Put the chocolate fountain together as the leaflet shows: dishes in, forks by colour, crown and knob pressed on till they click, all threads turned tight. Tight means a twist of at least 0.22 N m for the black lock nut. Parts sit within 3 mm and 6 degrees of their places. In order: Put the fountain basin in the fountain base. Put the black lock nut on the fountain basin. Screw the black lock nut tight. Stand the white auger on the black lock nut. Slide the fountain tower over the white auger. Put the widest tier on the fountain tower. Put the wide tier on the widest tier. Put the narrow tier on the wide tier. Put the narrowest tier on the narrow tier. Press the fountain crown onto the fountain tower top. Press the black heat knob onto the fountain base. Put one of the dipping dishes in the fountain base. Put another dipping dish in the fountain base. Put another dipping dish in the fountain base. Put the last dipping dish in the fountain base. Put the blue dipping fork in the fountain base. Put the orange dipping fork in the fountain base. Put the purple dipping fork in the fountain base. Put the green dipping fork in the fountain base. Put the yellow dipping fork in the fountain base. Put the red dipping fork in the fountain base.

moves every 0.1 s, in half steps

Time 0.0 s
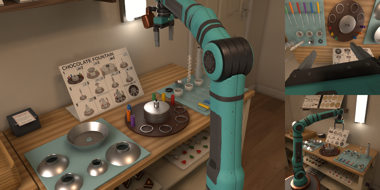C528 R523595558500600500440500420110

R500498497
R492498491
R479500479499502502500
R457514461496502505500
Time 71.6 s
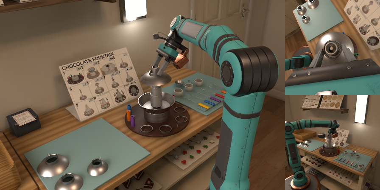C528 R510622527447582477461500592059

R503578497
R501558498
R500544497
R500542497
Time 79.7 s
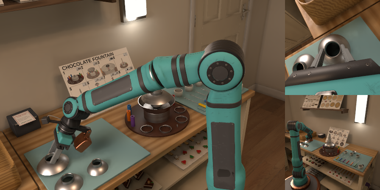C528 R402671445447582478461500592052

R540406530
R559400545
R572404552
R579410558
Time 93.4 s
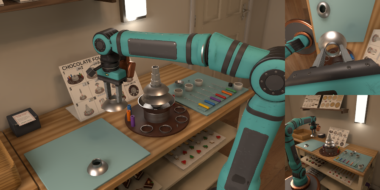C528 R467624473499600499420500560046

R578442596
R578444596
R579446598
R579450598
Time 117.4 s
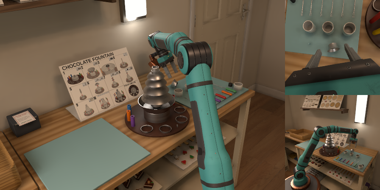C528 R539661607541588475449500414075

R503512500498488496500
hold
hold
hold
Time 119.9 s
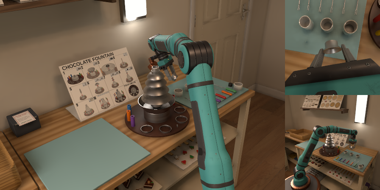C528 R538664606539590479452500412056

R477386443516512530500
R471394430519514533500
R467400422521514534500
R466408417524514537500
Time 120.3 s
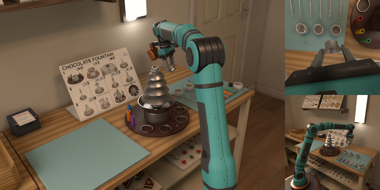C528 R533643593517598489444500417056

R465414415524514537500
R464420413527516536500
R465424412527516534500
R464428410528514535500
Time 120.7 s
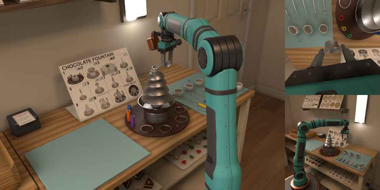C528 R526629577495600505437501423056

R465432409528514535500
R464432408529514533500
R463434405529516533500
R464434400531514532500
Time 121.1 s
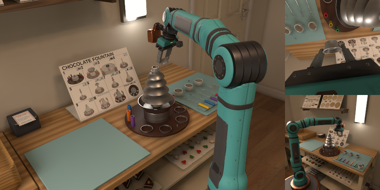C528 R520619563478595521431500428056

R464436395529514531500
R464438392529514528500
R462442391529514525500
R464452392527512524500
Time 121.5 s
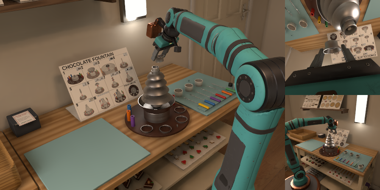C528 R513607542464583543424500436056

R469466399523508520500
R477490422517506514500
R485508450511504509500
R493512475506502505500
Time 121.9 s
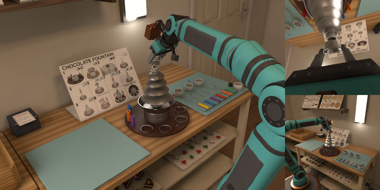C528 R509606529460575552421500439056

R498506490
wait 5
R503498500
hold
hold
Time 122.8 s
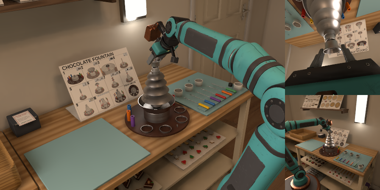C528 R508607529459574553421500439056

R504496498
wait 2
R501498498
R501500498
R501506498
R501510498499500502500
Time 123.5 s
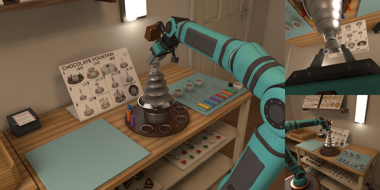C528 R509607529459574553421500439056

R501510498
R501510498
R501510498
R501510498
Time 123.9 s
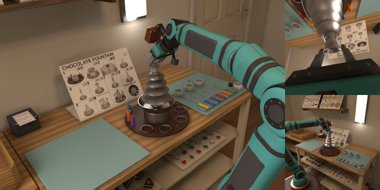C528 R508609529459575552421499439056

R501510498
R501512498
R501512498
R501512498
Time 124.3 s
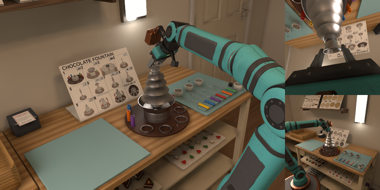C528 R508611529459574553421499439056

R503516500
R501520498
R500498500
hold
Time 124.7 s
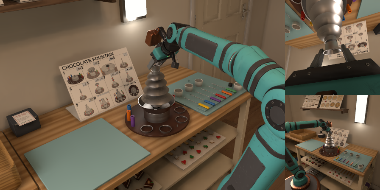C528 R509612529458574553421499439056

hold
hold
hold
hold
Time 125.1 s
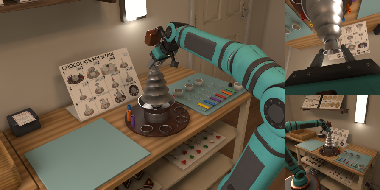C528 R508612529459575552421499439056

R504492498
hold
hold
hold
R501498498
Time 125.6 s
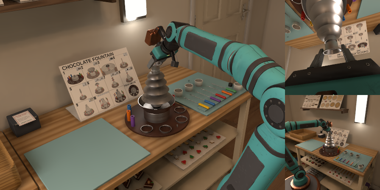C528 R509611529459575552421499439056

hold
hold
hold
hold
R503494497500500500513
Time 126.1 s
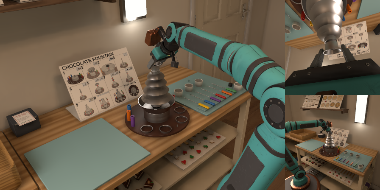C528 R508612529459575552421499439056

hold
hold
hold
R500494500
R501474498
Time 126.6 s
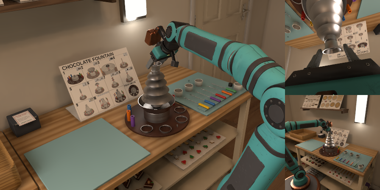C528 R508611529459575552421499439069

R507454501
R524448512
R546458526
R571482546
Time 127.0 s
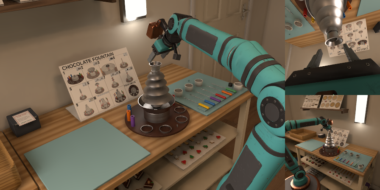C528 R512604531459575552421499439069

R592502559498500499472
R604518566
R608526567
R608532567500500497500
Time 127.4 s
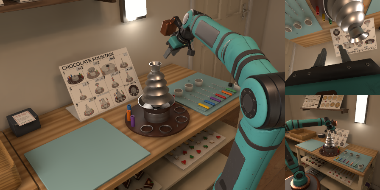C528 R529606543459575551421499438041

R607536566498502496500
R605540565
R604542563
R604544563497500497500
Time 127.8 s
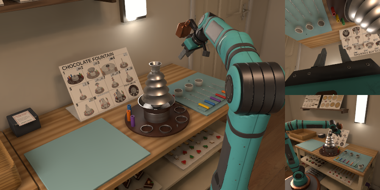C528 R545612553460576551421499439041

R604546563
R603548565498500496500
R601548564498500496500
R599548562
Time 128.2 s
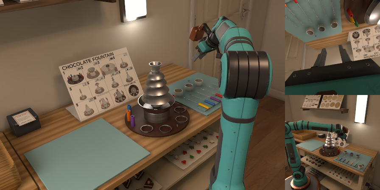C528 R566621566461578549421500438041

R599550562497502497500
R598552561
R599554559498500496500
R598556558498500496500
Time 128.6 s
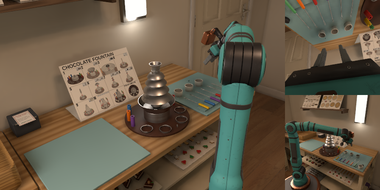C528 R584631578462579548421499438041

R596558560
R595560558
R593564557498500499500
R592566556498500496500
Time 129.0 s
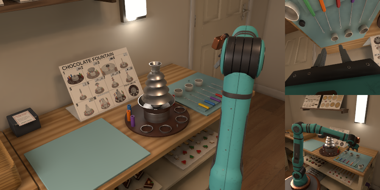C528 R601642589463580547421500438041

R588572555
R585576552498502496500
R579582547
R567586539
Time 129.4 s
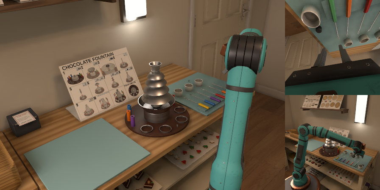C528 R617656599464581546421500439041

R552584529
R532570518498500499500
R518550507
R506526502
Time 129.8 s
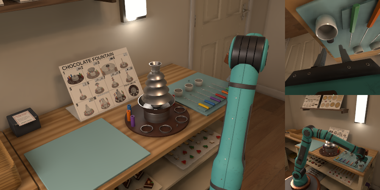C528 R624670603464582545421500438041

hold
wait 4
R500496497
hold
R498496496
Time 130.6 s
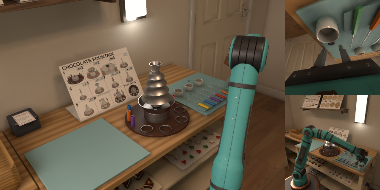C528 R624672604465582545421500439041

hold
hold
hold
R501508498
R501520498
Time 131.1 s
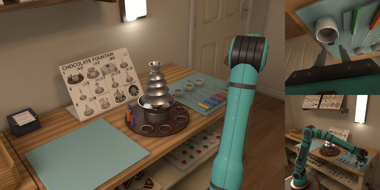C528 R624672603465582545421500439041

R501528498
R501526498
R501518498
R501508498
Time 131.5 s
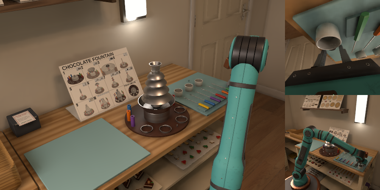C528 R624677604465582545421500439041

hold
hold
R500496497502500501472
hold
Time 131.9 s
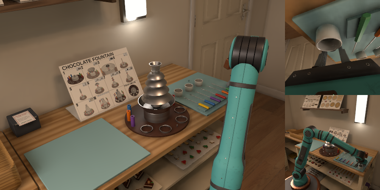C528 R624678604465582545421500439026

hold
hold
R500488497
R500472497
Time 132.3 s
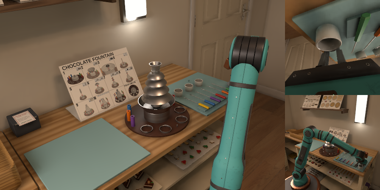C528 R624677604464582546421500439023

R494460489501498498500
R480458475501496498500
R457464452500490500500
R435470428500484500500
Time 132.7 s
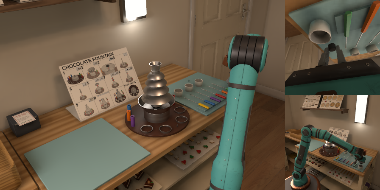C528 R619670598463582545423501436024

R420474412500478500500
R414480404500476500500
R411484402499474502500
R409486400499472502500
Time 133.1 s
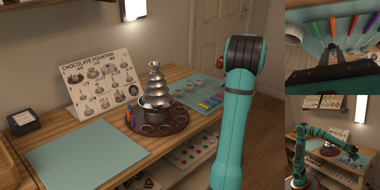C528 R606667584458582540432501427023

R410486399499468502500
R410488399499468502500
R410490399499466502500
R409490397499466502500
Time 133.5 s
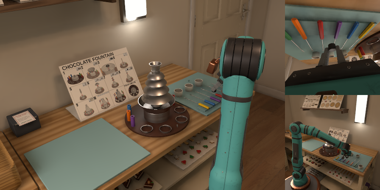C528 R587665564450582530450501414023

R409492397499466502500
R409492397497466500500
R412494397497464500500
R412494397500464500500
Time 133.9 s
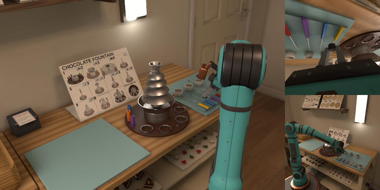C528 R571665546446582518469501405023

R412496397499466502500
R409496397499466502500
R410498399499468502500
R412500397499468502500
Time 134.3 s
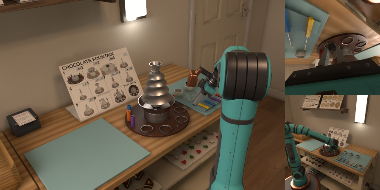C528 R555665528443582507489501401023

R413504398499470502500
R413506398500472500500
R415512403500474500500
R420518407499478502500
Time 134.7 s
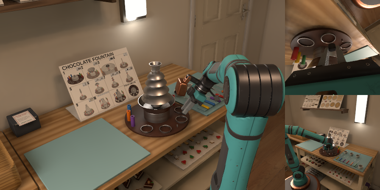C528 R539666510443582497506501400023

R436524424499482502500
R456528446499488502500
R475524471500492503500
hold
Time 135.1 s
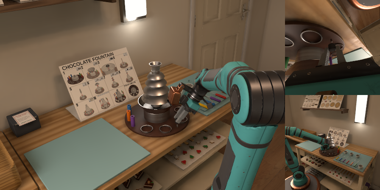C528 R531671502443582493513500401023

R498504496500498500500
hold
hold
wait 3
R501500498
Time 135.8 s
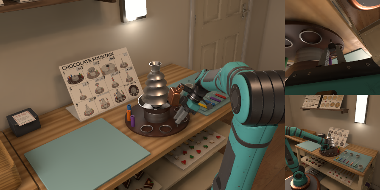C528 R531672501443582492514500401023

hold
hold
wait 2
R500502500
R500506500
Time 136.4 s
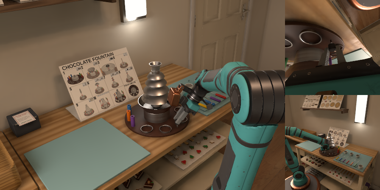C528 R531672501443582492514500401023

R500510500
R501510498
R501510498
R501510498
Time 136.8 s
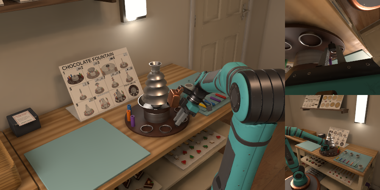C528 R531674502443582492514500401023

R501512498
R501514498
R501516498
R501510498
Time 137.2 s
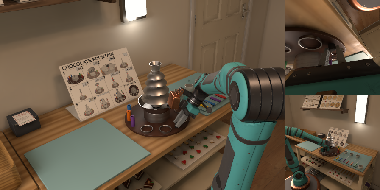C528 R531677502443582492514500401023

R501508498
R501512498
R501516498500500500500
R500520500
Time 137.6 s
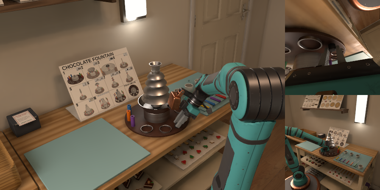C528 R531677501442581492514500401023

R500498500500500500500
hold
hold
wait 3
R500494500500500500500
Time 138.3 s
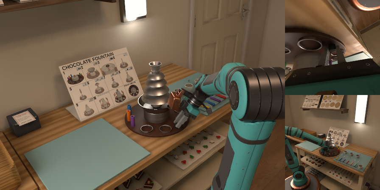C528 R531677502442581492514501401023

R500492500
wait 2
R501498498
hold
R501498498500500500500
hold
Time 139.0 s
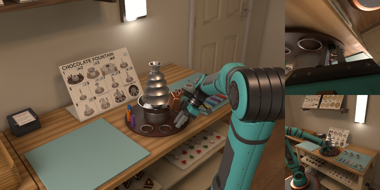C528 R531677501443582492514501401023

R501498498500500500512
hold
hold
hold
R501490498
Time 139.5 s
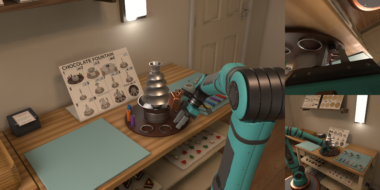C528 R531677501443582492514501401035

R501470498
R505446497
R516424490
R527410497500500500532
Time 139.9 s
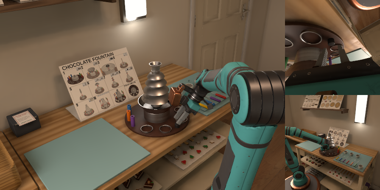C528 R532671501443582493514501401035

R533402520
R532404552498500499500
R528416580500500494500
R523432599502500486500
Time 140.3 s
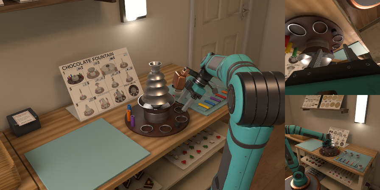C528 R538653508444582492514500401067

R519448612503500476500
R514462618505500467500
R513472620506500463500
R511482618507500458500
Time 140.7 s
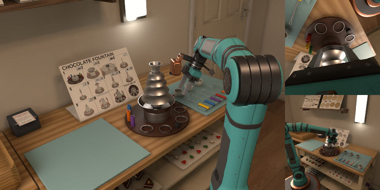C528 R541646526457590494514500401067

R510490617507500458500
R508498613508500457500
R507504612508500457500
R505512607507500456500
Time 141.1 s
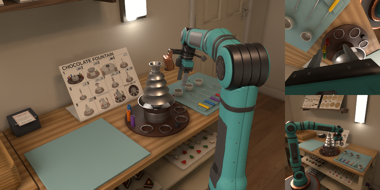C528 R543645550485599498514500401067

R505522607507500456500
R505536605508500457500
R504552599508500457500
R505566589507500458500
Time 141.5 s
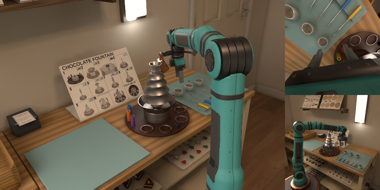C528 R543651570512599501514500401067

R504580569506500463500
R503582548505500470500
R503570524504500480500
R502548510503500487500
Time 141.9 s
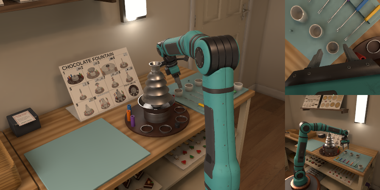C528 R544665580531595504513499401067

R503524500
hold
hold
R500498497
